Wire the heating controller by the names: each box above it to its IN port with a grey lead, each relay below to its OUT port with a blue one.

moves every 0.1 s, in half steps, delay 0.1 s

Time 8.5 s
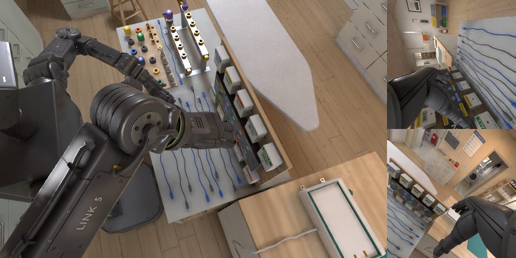C566 R503605286500600500595500531081t513490603i518589604m503590605r489590602l476588586e441588220 L472709378570567524468500595081t513510603i518411604m503410605r489410602l476412586e371681424

hold
L498498498
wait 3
Li499500500m500511500r500504501
Li497500500m500533492r500524499l501513505
Li496500500m501548473r501551481l504539502
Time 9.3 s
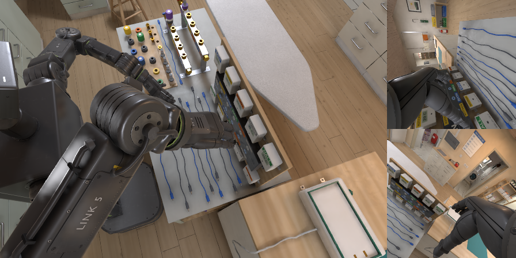C566 R503605286500600500595500531081t513490603i518589604m503590605r489590602l476588586e441588220 L472709377570567524468500595081t513510603i518411604m503413605r489411602l476412586e370681424

Li496500500m502540461r502550460l506553481
Lm502520466r503529456l504540462
Lr502508471l503517464
Lr500500489l501502482
Lr500500497l500500494
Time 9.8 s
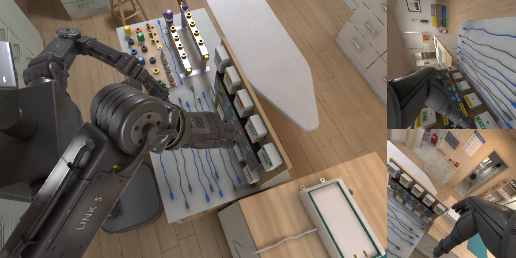C566 R503605286500600500595500531081t513490603i518589604m503590605r489590602l476588586e441588220 L472709378570567524468500595061t513511603i513412604m505463564r492466559l482468557e370681424

Ll501500498
R500504492498496498500
R503516482494488496500e497506486
R509532468488476493500e495512472 Ll500500499
R514552453481462489500e490520458
R517572439475448485500e488530446
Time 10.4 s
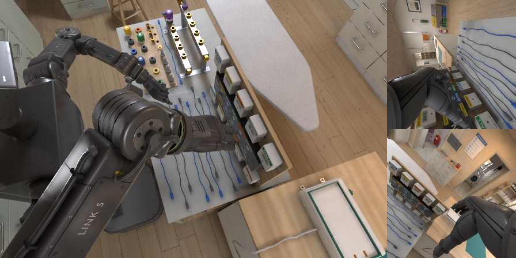C566 R504607285501600498594500535081t513490603i518589604m503590605r489590602l476588586e440588218 L472709378570567524468500595061t513511603i513412604m505463563r492466556l483468551e370681424

R517594431471434481500e485542435
R513616429467420479500e487554425 Ll500499500
R511642429467408473500e490574414
R515674425469404469500e500606402
R525702423473412469500e515642395
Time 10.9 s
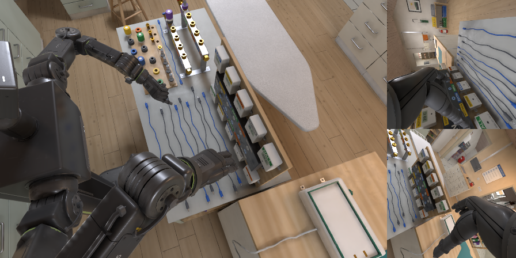C566 R508624272517597483571499570081t513490603i518589604m503590605r489590602l476588586e438598204 L472709377570567524468500595061t513511603i513412604m505463563r492466556l482467550e370681424

R531720431479426471500e530674403
R528726455485438475500e539694420
R514724491489444476500e538702444
R493712532493446474500e537706468
R473692569497448474500e530698493
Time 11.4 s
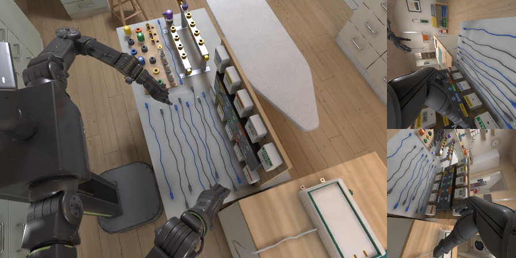C566 R515670258548587487520503598081t513490603i518589604m503590605r489590602l476588586e443632185 L472709377570567524468500595061t513511603i513412604m505463563r492466556l482467550e370681424

R454662598501448472500e525690515
R443630615505450472500e519672529
R439598619509452472500
R441568613511460473500
R448544596509468478500
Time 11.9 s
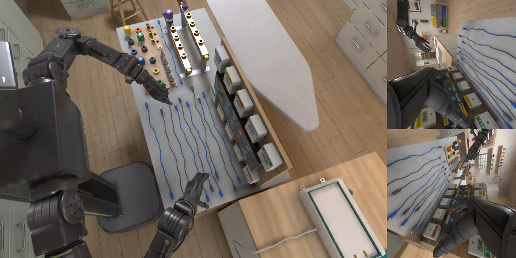C566 R509703277564576508484502599081t513490603i518589604m503590605r489590602l476588586e448669187 L472709377570567524468500595061t513511603i513412604m505463563r492466556l482467550e370681424

R459526574509476482500
R472512545505484488500
R485504523
hold
hold
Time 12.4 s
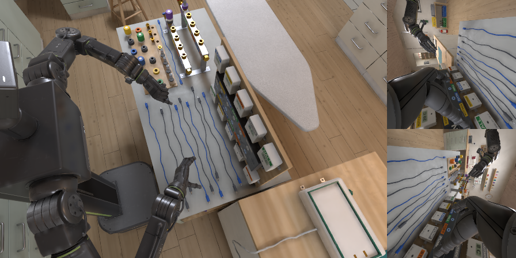C566 R501709292571567523468500595081t513490603i518589604m503590605r489590602l476588586e448683193 L472709377570567524468500595061t513511603i513412604m505463563r492466556l482467550e370681424

R498500498
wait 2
Rm500498500
Ri498500500m500483498r500489501l500497502
Ri496500500m500460486r500467495l501480506
Ri496500500m501452466r501448473l505453495
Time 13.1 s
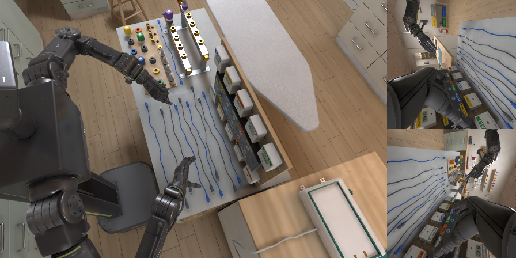C566 R501709292570567524468500595081t513490603i517589604m503585605r489588603l476587586e448684193 L472709377570567524468500595061t513511603i513412604m505463563r492466556l482467550e370681424

Ri497500500m502466461r502456458l506448471
Rm502486471r502478460l504467461
Rl501491469
Rl500502488
Rt500501500i500499500r500500497l500501495 Lt500499500i500501500
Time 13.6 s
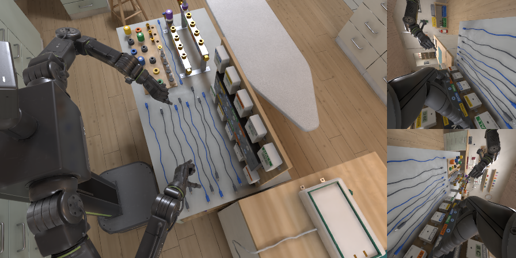C566 R501709292570567524468500595061t513489603i513589604m505537563r492534557l482532553e448684193 L472709377570567524468500595061t513511603i513412604m505463563r492466556l482467550e370681424

R502500490t500506501i500494501 L501508514t500494501i500507501
R509500476t500512501i500489501 L504518534t500488501i500512501
R518504453t500515501i500485501 L509538564t500485501i500510500
R527504433t500513500i500486500 L514552591t500487500
R531506429500504500500t500512500i500487500 L516556597500488500500t500488500i500506499
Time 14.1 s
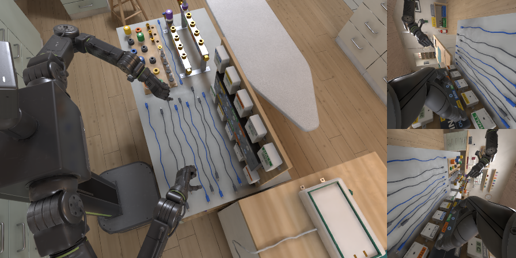C566 R503709288570567524468500595040t513503605i513575605m506537563r492534555l482533550e448680191 L473713384570567524468500595040t513497605i513426606m505463563r492466556l482467550e369678425

R529504437500508500500t500513500i500488500 L516550587500474500500t500487500i500510500
R524504449500512500500t500513500i500488500 L513544569500460500500t500488500i500511500
R518504455500512500500t500510500i500495500 L513538558500452500500t500490500i500511500
R516506457500514500500t500502500i500495500 L510534554500448498500t500500499i500504499m500500499
R516506459500514500500t500503500 L510532554502448498500t501486496i502517495m500500498r500500498l500500498
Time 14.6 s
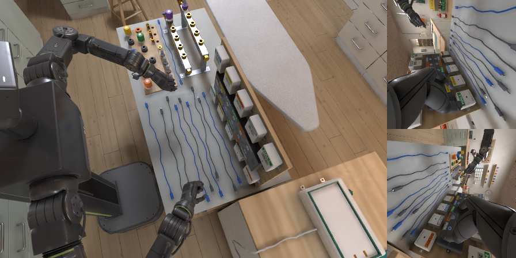C566 R509710276571567520474500596016t513520605i513559605m506537563r492534555l482533550e446664185 L476723400564568537450500586017t513481605i513439606m505463563r492466556l482467550e368680425

R516506459500514500500t500506499i500493499 L510534554502446498500t500499500i500503500m499500500r500500499l500500499
R516506461500512500500t499500500i499500500 L512534552502446500500t499498501
R514506461500512500500t500505499i500495499 L512536552500446500500t500492498i500507498m500501500
R514508461500514500500t500499500i500502500 L512534552500446500500t500502501i499498501m501500500
R514510461500514500500 L512536552500446500500t500502501r500500501l500500501
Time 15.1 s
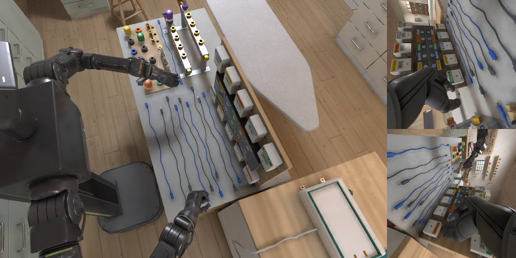C566 R512712268573567513483500598010t513523604i513554605m506537563r492534555l482533550e445654184 L479730411547567557422500563005t513473603i513449604m505464562r492466555l482467549e367697414

R514510461500514498500 L512536552502446498500i499494502m500500501e533580422
R516512461500514498500 L512538550502446498500i500498500e541574422
R516512461500514500500 L510538550502446498500e547566422
R514516463500514500500 L510540548500448500500e553558426
R512518463498514500500 L512540548500448500500e559550429
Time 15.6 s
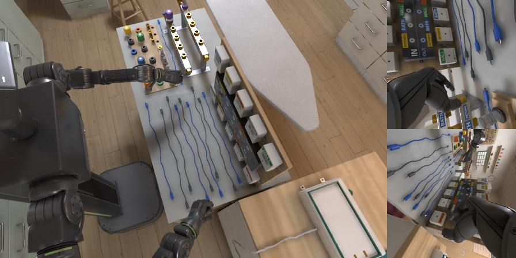C566 R516714260574567507491499600012t513522604i513557605m506537563r492534555l482533550e445649184 L481737421526567569406500535012t512478605i513444605m505464563r492466556l482467550e374712400

R511522469498514500500 L512542544500450500500e561540435
R509524474500512500500 L510540538502452500500
R507524482500510500500 L507538530502460498500
R501524488500508500500 L505536520502470498500
R498518494 L503526512502480498500
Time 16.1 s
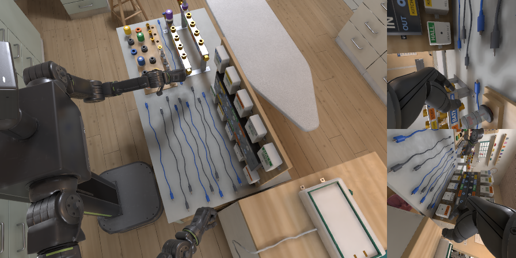C566 R519719254574567500501500600012t513522604i513557605m506537563r492534555l482533550e444651183 L482747431500567574400500500012t512478605i513444605m505464563r492466556l482467550e385720388

hold
L498504502500496500500
hold
hold
hold
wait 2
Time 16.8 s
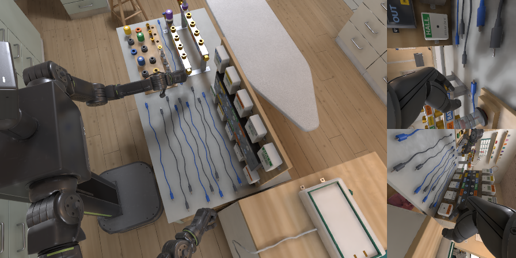C566 R519721253574567498502500600012t513522604i513557605m506537563r492534555l482533550e444653183 L483750431496567574400500494012t512478605i513444605m505464563r492466556l482467550e388722384

R496498500
R494498500
hold
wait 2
L498506500494492498500t500498500i500501500
L500512500488484497500
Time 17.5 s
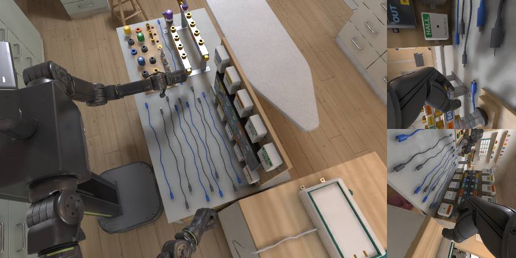C566 R519721253574567498502500600012t513522604i513557605m506537563r492534555l482533550e444652183 L483750432496567574400500494012t512478605i513444605m505464563r492466556l482467550e388722384

L502520498480476495500
L504524498476472495500
L504526500476472495500
L502522500476472495500
L500520500478476495500
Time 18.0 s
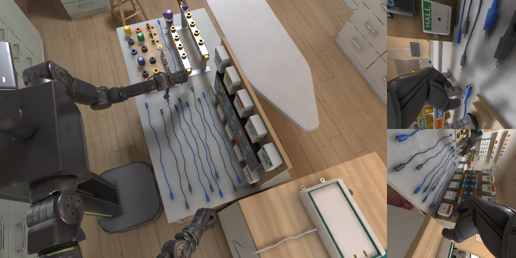C566 R519721253574567498502500600012t513522604i513557605m506537563r492534555l482533550e444652183 L483754431487576564402501479010t513476605i513444605m505464563r492466556l482467550e394723380

L500520500482478497500
L500522500486484497500
L500528500492490498500
L498528500
L498526500498498500500
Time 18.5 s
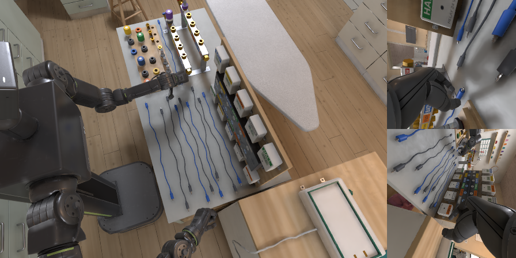C566 R519721253574567498502500600012t513522604i513557605m506537563r492534555l482533550e444652183 L483759431481583552406500465010t513476605i513445605m505464563r492466556l482467550e398723378

hold
L498508500
hold
Lt501502500
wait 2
L496502502502500500500t501495500i500505500
hold
